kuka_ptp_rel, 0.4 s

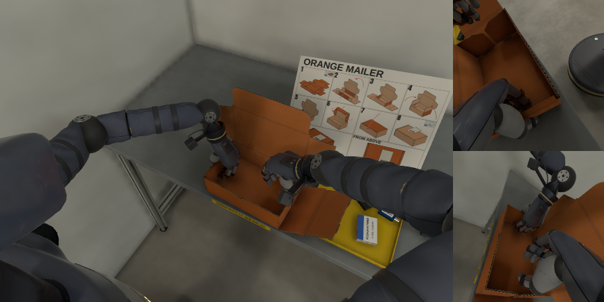R joints 117 29 -142 102 -24 14 123, 521 -73 992, 4 6 -100, 33 94 7, 27, tips 14 26 124, 21 68 125, 4 68 125, -13 68 122, -27 69 109. L joints 68 28 -80 73 90 -76 -47, 541 130 888, -12 33 -94, 2 95 33, 5, tips 16 -36 123, 20 -54 122, 4 -57 124, -12 -57 120, -27 -55 109. Torso joints 754. Base. Camera 111 -223 1675, 51 37 -78, 51 -86 -7

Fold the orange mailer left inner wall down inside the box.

R: PTP_REL {A1 2.97, A2 -3.97, A3 -3.52, A4 4.68, A5 3.93, A6 -11.20, A7 5.89}
R: GRIP(26.3)
L: PTP_REL {A1 -1.47, A2 0.75, A3 3.07, A4 -2.38, A5 4.81, A6 -0.31, A7 -6.16}
L: GRIP(0.5)
